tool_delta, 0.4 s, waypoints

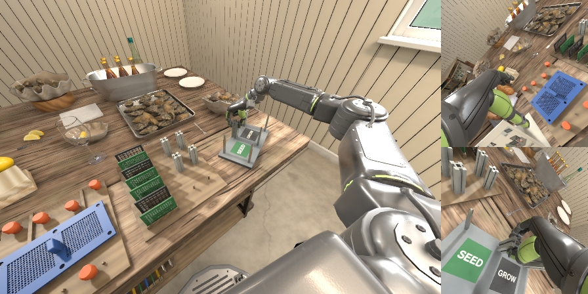R 69 447 591, 3 100 0, -89 3 45, 20, tips 14 28 124, 24 63 125, 7 63 125, -10 42 56, -22 42 51. L -514 221 47, 0 100 1, 42 1 -91, 96, tips 15 12 123, 21 -106 124, 4 -106 125, -13 -107 122, -28 -104 102. Base. Camera 545, 0 71 71, 100 0 0

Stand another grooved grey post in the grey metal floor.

R502501508500500500485t501505499i500498499m500498499r500500500l500500500 L500500500500500500500 B500500500
